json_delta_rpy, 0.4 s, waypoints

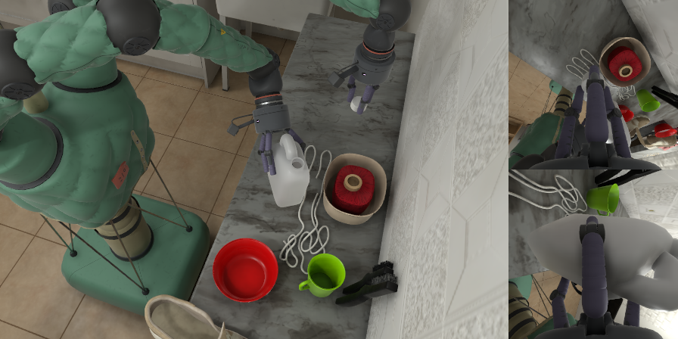R 567 50 179, 41 -68 -61, 69 -20 69, 91. L 700 249 250, 0 0 -100, 96 -28 0, 35. Camera 664 -444 942, -17 52 -84, 95 31 0

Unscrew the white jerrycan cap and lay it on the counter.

{"right": {"position": {"x": -38.5, "y": -57.9, "z": -9.4}, "rotation": {"roll": 14.5, "pitch": 7.9, "yaw": -2.3}, "grip": 0.51}, "left": {"position": {"x": 3.5, "y": 48.5, "z": -44.3}, "rotation": {"roll": 0.2, "pitch": -0.3, "yaw": -19.9}, "grip": 0.26}}
